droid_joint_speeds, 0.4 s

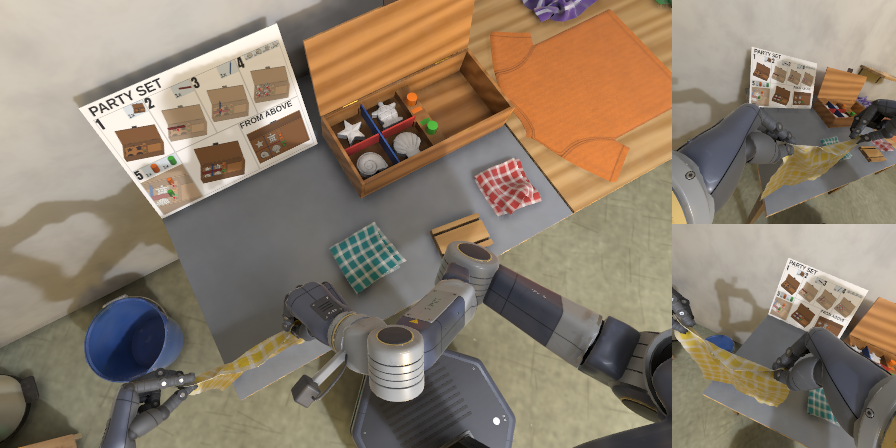R joints -27 72 -45 91 19 -109 79, 397 215 245, 4 38 -93, 100 7 7, 0, tips 16 38 125, 24 48 125, 7 50 126, -10 43 56, -22 42 51. L joints 98 69 -60 85 123 -85 5, 395 404 245, 5 -82 -57, -100 -1 -8, 0, tips 15 -40 126, 26 -51 126, 5 -48 125, -10 -43 56, -22 -41 51. Torso joints 483. Base. Camera 303 173 946, 29 -14 -95, -47 -88 -1

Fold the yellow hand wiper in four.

[-0.02, 0.07, 0.04, -0.05, 0.03, -0.03, -0.03, 1.00, 0.000, 0.000, 0.000, 0.000, 0.000, 0.000, 0.000, 0.000, 0.000, 0.000, 0.000, 0.000, 0.000, 0.000, 0.000, -0.03, 0.06, 0.04, -0.01, 0.02, -0.01, 0.05, 1.00, 0.000, 0.000, 0.000, 0.000, 0.000, 0.000, 0.000, 0.000, 0.000, 0.000, 0.000, 0.000, 0.000, 0.000, 0.000, 0.000, 0.000, 0.000, 0.000]
